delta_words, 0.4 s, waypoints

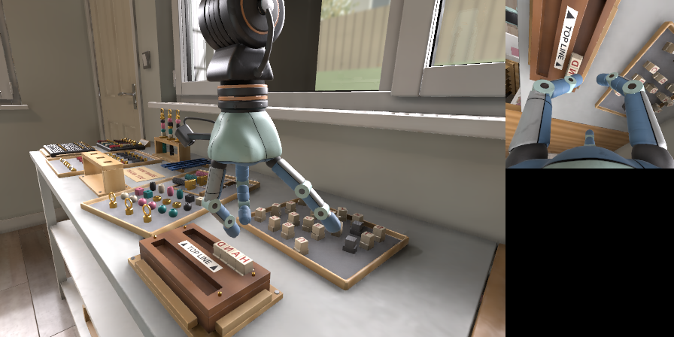R -5 162 334, 4 100 3, 79 -5 61, 87, tips 0 -21 147, 18 10 147, -97 56 127. Base. Camera 1003, 1 25 97, 100 -2 0

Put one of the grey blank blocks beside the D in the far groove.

R right 70 away 40 tipnear 2 ccw 33i499500500m500500499 B500500500
